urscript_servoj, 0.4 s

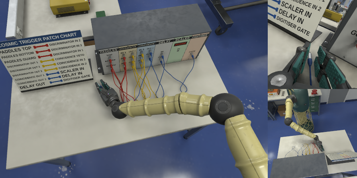R joints 93 32 52 77 7 45 119, 1069 -267 30, 93 -13 -34, -14 -99 0, 22. Torso joints 680. Camera 594 -68 989, 31 -31 -90, -67 -74 2
servoj([1.6313, 0.5539, 0.9052, 1.3510, 0.1135, 0.7926, 2.0852])
rq_move(205)
set_torso([0.680])

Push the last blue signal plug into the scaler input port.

rq_move(255)
